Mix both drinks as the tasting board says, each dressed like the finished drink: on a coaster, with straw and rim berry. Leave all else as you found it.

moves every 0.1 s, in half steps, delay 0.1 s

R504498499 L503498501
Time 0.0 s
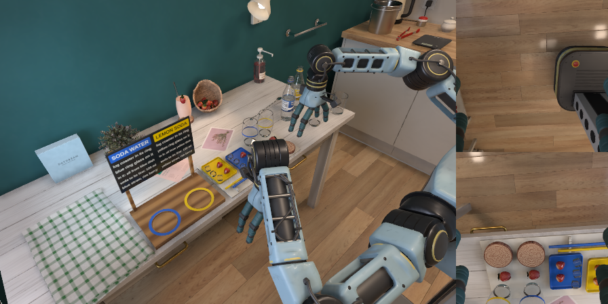C542 R565636439500600500420500440112t519434631i519566631m481566631r481434631e641591434 L520651354500600500580500560112t519566631i519434631m481434631r481566631e534629287

R504494499 L503494501
R504482499e497486499 L503482501e500482500
R503466501e497468499 L503466498e500466500
R503448501e496452498 L503448498e500450500
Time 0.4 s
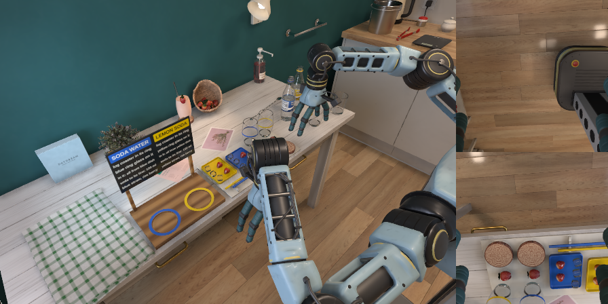C542 R565634439500600500420500440112t519434631i519566631m481566631r481434631e641588434 L519648354500600500580500560112t519566631i519434631m481434631r481566631e534627287

R504436499e495446496 L504434499e498440501
R503432498e496446493 L503432501e498438504
R503440498e495448496 L503438501e498440501
R502446499e496450498 L502444499e500446500
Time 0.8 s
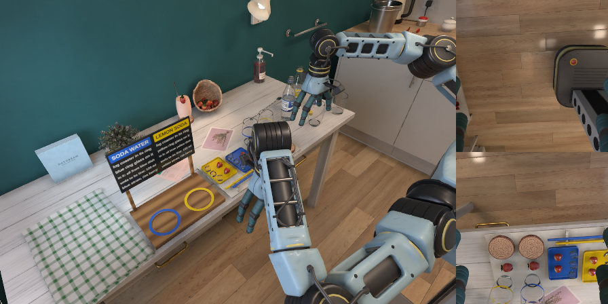C542 R565624439500600500420500440112t519434631i519566631m481566631r481434631e641581433 L520639354500600500580500560112t519566631i519434631m481434631r481566631e534619287

R504448499e497448499 L503446498e500446500
R504446499e497448499 L504446499e500446500
R504450499e498450501 L504450499e500448500
R504460499e499452503 L504460499e502454499
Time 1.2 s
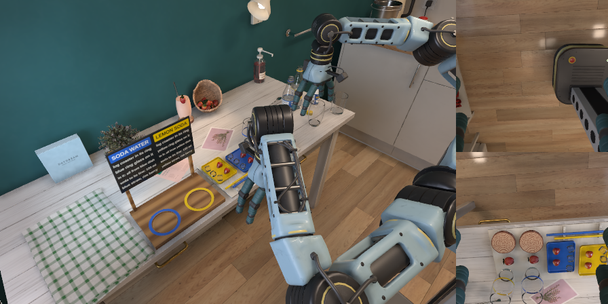C542 R565614439500600500420500440112t519434631i519566631m481566631r481434631e641569433 L520628354500600500580500560112t519566631i519434631m481434631r481566631e534607287

R503476501 L503476501
hold
hold
R504498499
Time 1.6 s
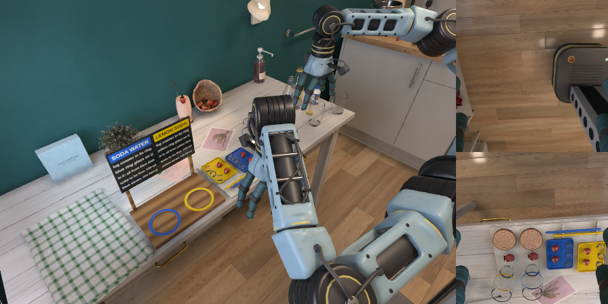C542 R565611439500600500420500440112t519434631i519566631m481566631r481434631e641565434 L520626354500600500580500560112t519566631i519434631m481434631r481566631e534604287

hold
hold
hold
R503502498498498501500
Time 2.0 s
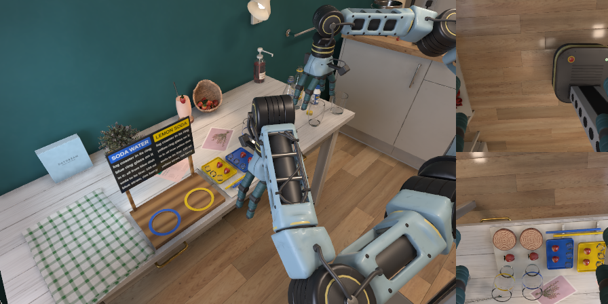C542 R565611439500600500420500440112t519434631i519566631m481566631r481434631e641565434 L520626354500600500580500560112t519566631i519434631m481434631r481566631e534604287

R507510496493494500500
R509522492486486500500e501522523
R514534488478476500500e506536537
R518544483469466504500e512552553
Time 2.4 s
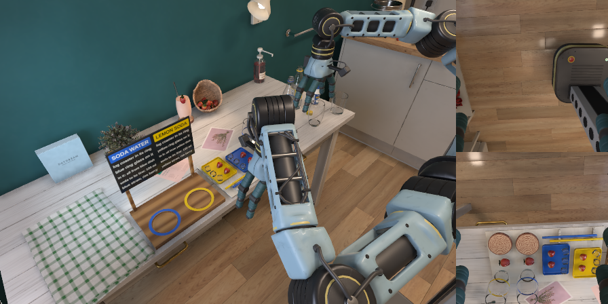C542 R566613438500600495423497436112t519434631i519566631m481566631r481434631e642566435 L519626354500600500580500560112t519566631i519434631m481434631r481566631e534604287

R524552482461458507500e517566561
R528556481456452513500e526582570
R534556486451448521500e535600573
R543552495449446532500e549614576
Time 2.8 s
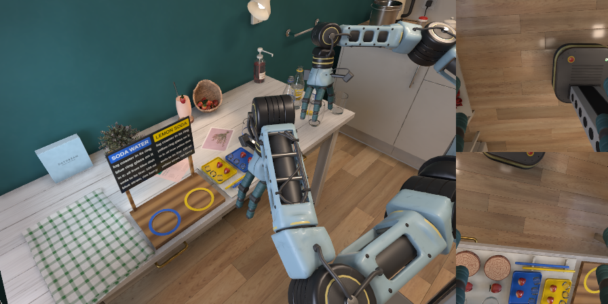C542 R569623434500596473442477421112t519434631i519566631m481566631r481434631e645576446 L519626354500600500580500560112t519566631i519434631m481434631r481566631e534604287

R550550510450448541500e564630570
R562548528454454550500e583640562 Le498496501
R574550549462462557500e599646549
R589552570473470564500e619644533
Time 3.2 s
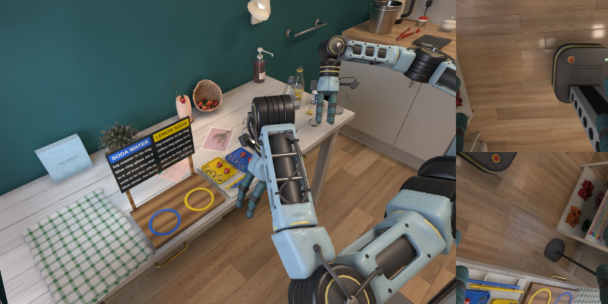C542 R577631436489583445478444420112t519434631i519566631m481566631r481434631e656598458 L519626354500600500580500560112t519566631i519434631m481434631r481566631e534604287

R606558588486478565500e634638513
R626564600504486563500e648622494 L503498498
R645570607518490555500e657602475
R661570606535494544500e663574462
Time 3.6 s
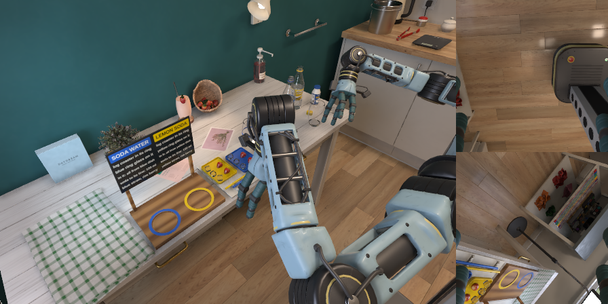C542 R598642453464570438514439422112t519434631i519566631m481566631r481434631e686626461 L520625354500600500580500560112t519566631i519434631m481434631r481566631e534604287

R673566598547492533500e660546452
R679554586557488520500e653516447
R679542572563484503500e637492446
R674530556563480489500e619472448
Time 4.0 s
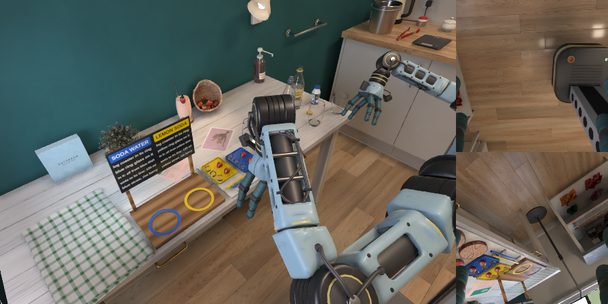C542 R624652468455578456526464410112t519434631i519566631m481566631r481434631e708632454 L520625354500600500580500560112t519566631i519434631m481434631r481566631e534604287

R659518542558476475500e601454456
R643508529552474467500e580440465
R622500519544474461500e560440474
R602494511536476461500e544442480
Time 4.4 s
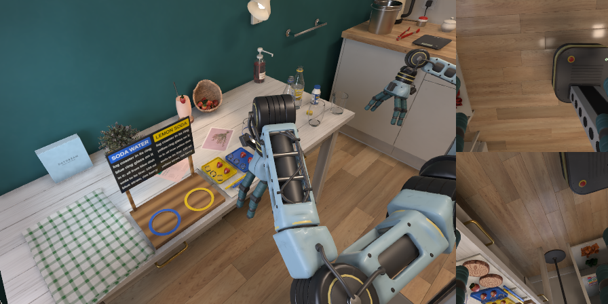C542 R652655476470594481536493407112t519434631i519566631m481566631r481434631e728624446 L520625354500600500580500560112t519566631i519434631m481434631r481566631e534604287

R581490505529478464500e530448487
R564488502524480467500e522448493
R548488499517482472500e513456498
R533490499513488479500e509466499
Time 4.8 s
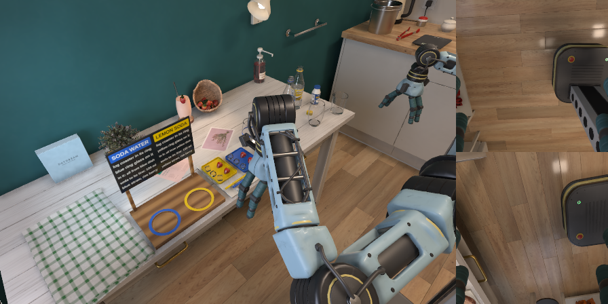C542 R666654478492600496547500412112t519434631i519566631m481566631r481434631e734615443 L520625354500600500580500560112t519566631i519434631m481434631r481566631e534604287

R521494498507492488500e506478498
Re502490499
hold
hold
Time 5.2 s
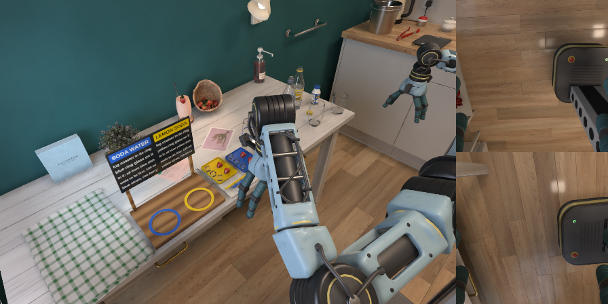C542 R669653478500600500552500414112t519434631i519566631m481566631r481434631e736611442 L520625354500600500580500560112t519566631i519434631m481434631r481566631e534604287

hold
hold
hold
hold
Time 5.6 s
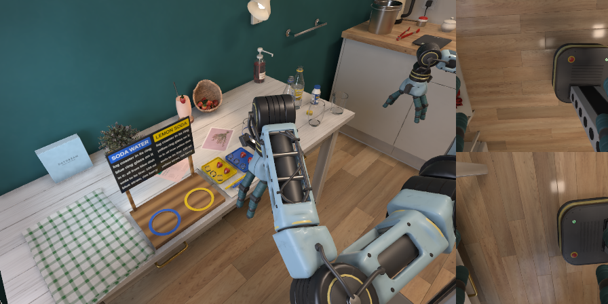C542 R669653478500600500552500414112t519434631i519566631m481566631r481434631e736611442 L520625354500600500580500560112t519566631i519434631m481434631r481566631e534604287

R503498498
hold
hold
R502498496
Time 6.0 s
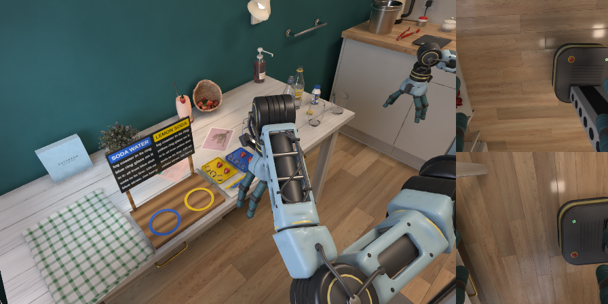C542 R669653478500600500552500414112t519434631i519566631m481566631r481434631e736612442 L520625354500600500580500560112t519566631i519434631m481434631r481566631e534604287

hold
hold
hold
R502500499 B502502501
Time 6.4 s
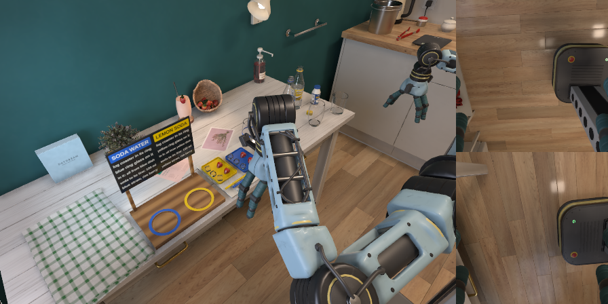C542 R669653478500600500552500414112t519434631i519566631m481566631r481434631e736612442 L520625354500600500580500560112t519566631i519434631m481434631r481566631e534604287

B506507502
B512515504
B518523507
B524531510
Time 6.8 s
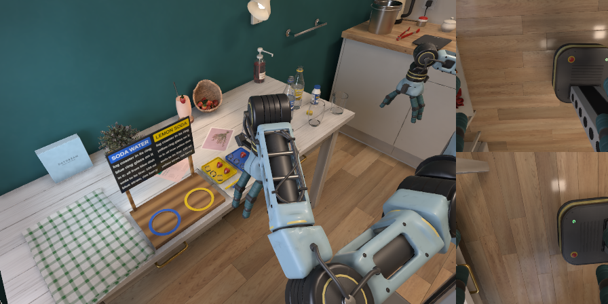C542 R664653479499600500552500415112t519434631i519566631m481566631r481434631e731612443 L516625354500600500579500561112t519566631i519434631m481434631r481566631e530604287

B529538512
B534543513
L499500498 B537548514
B540551515
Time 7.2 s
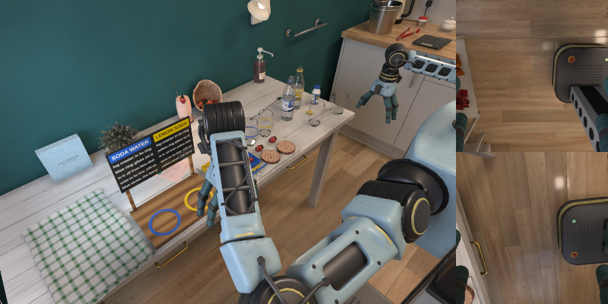C542 R638653479500600500555500417112t519434631i519566631m481566631r481434631e709611446 L494625349500600500577500564112t519566631i519434631m481434631r481566631e514604283

B542554516
B544556517
B544557518
B544556517
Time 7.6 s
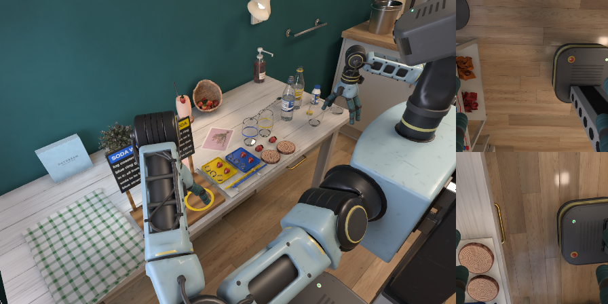C542 R603653479500600500559500419112t519434631i519566631m481566631r481434631e677612449 L465625342500600500574500567112t519566631i519434631m481434631r481566631e489604277

B542555517
B540552516
B537548515
B534542513
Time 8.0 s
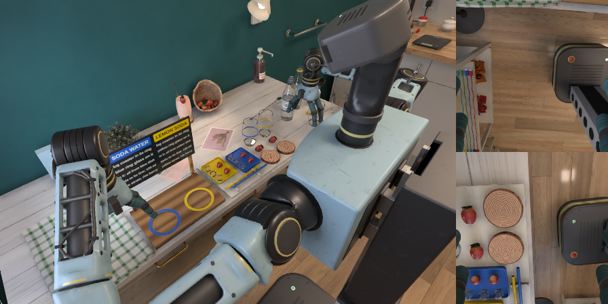C542 R568653476500600500563500422112t519434631i519566631m481566631r481434631e642612450 L437626333500600500571500571112t519566631i519434631m481434631r481566631e463604269

R507500500500500500500 B529537511
R507500500 B524530509
R507500500 B518523507
B512515505
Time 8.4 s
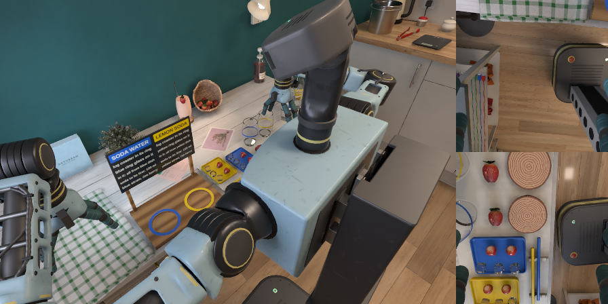C542 R545653474500600500565500424112t519434631i519566631m481566631r481434631e619612450 L418626327501600500569500573112t519566631i519434631m481434631r481566631e446604263

B506508502
hold
hold
hold
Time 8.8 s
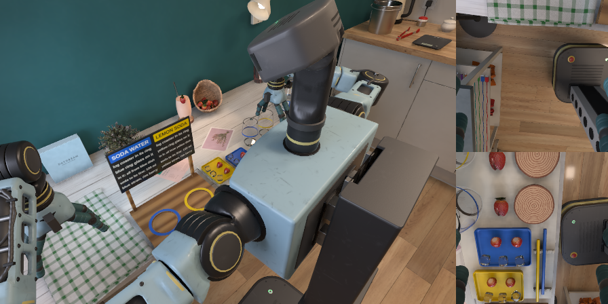C542 R541653474500600500566500425112t519434631i519566631m481566631r481434631e613612450 L415625325500600500568500573112t519566631i519434631m481434631r481566631e441604262

hold
hold
hold
hold
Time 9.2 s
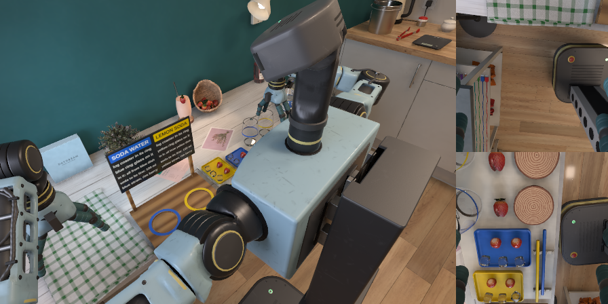C542 R541653474500600500566500425112t519434631i519566631m481566631r481434631e613611450 L415625326500600500568500573112t519566631i519434631m481434631r481566631e441604262

hold
R522508493t500508500i500492500m500492500r500508500 L506508498508498497500
R545520484t500505501i500494502m500494502r500506502e516588463 L508520497514496493500
R580536472t500516504i500475505m500475505r500525505e540608427 L511536495524494486500
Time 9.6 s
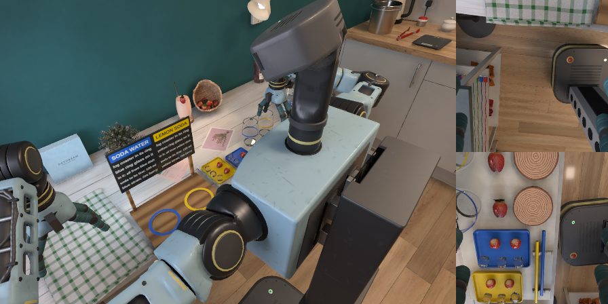C542 R542653473500600500566500425108t519438632i519562632m481562632r481438632e613613449 L416626326501600502568498574112t519566631i519434631m481434631r481566631e441604262

R612548465t500504499i500497499m500497499r500503499e563586394 L515548494534494482500
R636556458t500501499e582556367 L521564495546490476500
R648562455501502497500t500497497i500506496m500506496r500494496e583532347 L527576496556486472500e582604468
R642572449501504497500t500505500i500494500m500494500r500506500e570524336 L530584501565482471500e605612473
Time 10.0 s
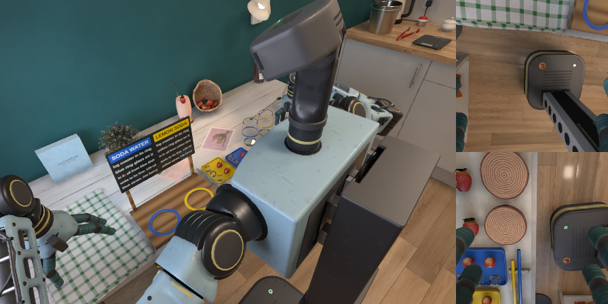C542 R561662468498600500566501425095t519444632i519555632m481555632r481445632e622630433 L419635326512596524563474574112t519566631i519434631m481434631r481566631e448616258

R623584446501506497500t500521501i500469501m500469501r500531501e543530338 L533584506569478473500e623614482
R562602446499512496500t500499500i500501500m500501500r500499500e517530379 L533580514571472476500
R496610455499518496500t500493499e498528441 L537574519571466476500
R431584487501534497500e483518528 L535566522570462479500
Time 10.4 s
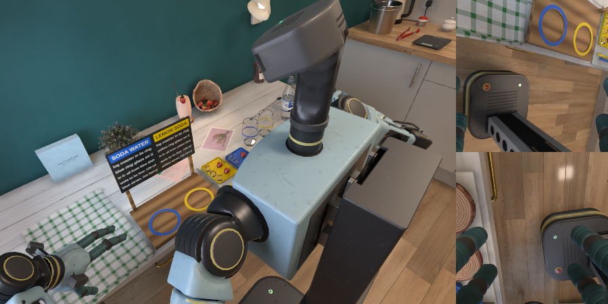C542 R578677459499600500562500422075t519452632i519544633m481544633r481456633e631635406 L424649328521576562546436562112t519566631i519434631m481434631r481566631e467636254

R395546523500548500500e466516596 L534560525569458480500
R371510556500558500500i500503499m500503499r500497499 L531554527565454482500
R364494570500560500500 L530548526561450483500
R371486573501556502500 L527540523555450485500
